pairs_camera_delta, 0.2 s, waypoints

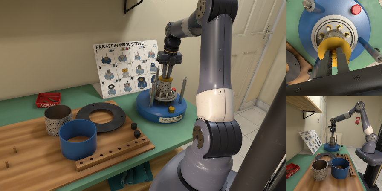R 114 -97 1057, -11 85 52, 97 -3 26, 13. Base. Camera 650, 10 -85 -51

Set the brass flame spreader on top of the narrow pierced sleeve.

position x=+0 y=+1 z=+1 rotation rx=-0.1 ry=+0.0 rz=+0.0 grip=+13
